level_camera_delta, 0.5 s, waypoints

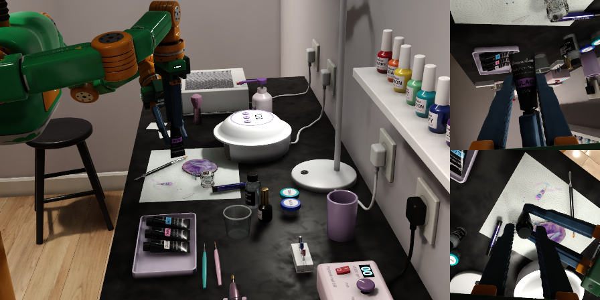R -129 467 1203, 1 100 2, -48 -1 87, 26. L -132 513 1209, 31 59 -75, 94 -9 33, 27. Camera 1391, -2 41 91, 100 4 0

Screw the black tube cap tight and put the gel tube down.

R500500500500500500490 L500500500500500500494
